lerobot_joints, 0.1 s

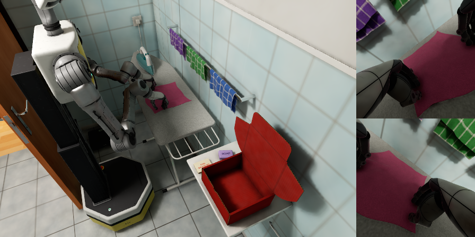R joints 13 14 -62 111 -17 -89 66, 452 -4 40, 0 0 -100, 100 -1 0, 27, tips 15 29 134, 25 72 135, 6 73 135, -11 73 131. L joints 0 35 -46 123 -7 -74 57, 449 201 34, 1 0 -100, -100 1 -1, 13, tips 17 -38 132, 24 -66 134, 6 -69 134, -11 -72 131. Torso joints 897. Base. Camera 183 -1079 999, 24 67 -70, 92 -39 -6
{"right_j1.pos": 12.9, "right_j2.pos": 13.7, "right_j3.pos": -62.3, "right_j4.pos": 110.9, "right_j5.pos": -16.8, "right_j6.pos": -89.3, "right_j7.pos": 66.3, "right_grip.pos": 26, "right_thumb_x.pos": 15.1, "right_thumb_y.pos": 29.2, "right_thumb_z.pos": 134.1, "right_index_x.pos": 24.6, "right_index_y.pos": 71.7, "right_index_z.pos": 135.5, "right_middle_x.pos": 6.2, "right_middle_y.pos": 72.7, "right_middle_z.pos": 135.1, "right_ring_x.pos": -11.0, "right_ring_y.pos": 72.8, "right_ring_z.pos": 131.3, "left_j1.pos": 0.0, "left_j2.pos": 35.5, "left_j3.pos": -45.9, "left_j4.pos": 123.3, "left_j5.pos": -6.8, "left_j6.pos": -74.0, "left_j7.pos": 56.7, "left_grip.pos": 13, "left_thumb_x.pos": 16.6, "left_thumb_y.pos": -37.9, "left_thumb_z.pos": 132.4, "left_index_x.pos": 24.1, "left_index_y.pos": -65.9, "left_index_z.pos": 133.9, "left_middle_x.pos": 6.2, "left_middle_y.pos": -68.6, "left_middle_z.pos": 134.0, "left_ring_x.pos": -11.4, "left_ring_y.pos": -72.2, "left_ring_z.pos": 131.3, "t1.pos": 897.3, "forward.pos": 0.0, "left.pos": 0.0, "turn_left.pos": 0.0}

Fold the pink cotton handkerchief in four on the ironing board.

{"right_j1.pos": 13.1, "right_j2.pos": 13.5, "right_j3.pos": -62.1, "right_j4.pos": 110.6, "right_j5.pos": -16.5, "right_j6.pos": -89.3, "right_j7.pos": 66.2, "right_grip.pos": 25, "right_thumb_x.pos": 15.2, "right_thumb_y.pos": 29.8, "right_thumb_z.pos": 134.0, "right_index_x.pos": 24.6, "right_index_y.pos": 69.3, "right_index_z.pos": 135.0, "right_middle_x.pos": 6.3, "right_middle_y.pos": 72.0, "right_middle_z.pos": 135.1, "right_ring_x.pos": -11.0, "right_ring_y.pos": 71.3, "right_ring_z.pos": 131.3, "left_j1.pos": 0.3, "left_j2.pos": 35.3, "left_j3.pos": -45.9, "left_j4.pos": 122.5, "left_j5.pos": -6.4, "left_j6.pos": -73.7, "left_j7.pos": 56.6, "left_grip.pos": 26, "left_thumb_x.pos": 14.9, "left_thumb_y.pos": -29.8, "left_thumb_z.pos": 134.4, "left_index_x.pos": 25.9, "left_index_y.pos": -75.3, "left_index_z.pos": 136.6, "left_middle_x.pos": 6.2, "left_middle_y.pos": -70.6, "left_middle_z.pos": 135.8, "left_ring_x.pos": -11.3, "left_ring_y.pos": -70.3, "left_ring_z.pos": 131.3, "t1.pos": 896.7, "forward.pos": 0.0, "left.pos": 0.2, "turn_left.pos": 0.0}
